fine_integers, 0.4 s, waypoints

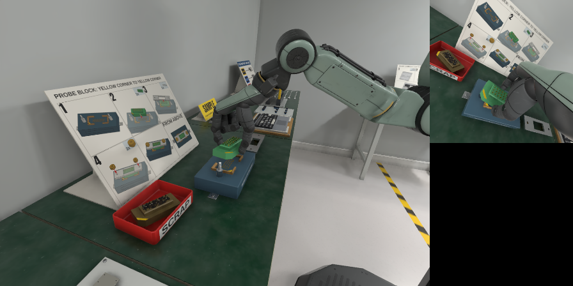R 489 270 123, -1 0 -100, 100 9 -1, 28, tips 19 23 149, 20 86 150, 8 54 76, -13 51 67. Camera 206 703 353, 56 -72 -40, -78 -62 3
48871,26986,12256,-21185,-23137,53,2797,1926,2262,14856,1988,8565,15003,834,5373,7580,-1339,5139,6693

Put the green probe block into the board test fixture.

51564,23560,10129,-18938,-25080,68,1314,2123,4219,14462,2265,6505,14507,831,5391,7630,-1336,5143,6685
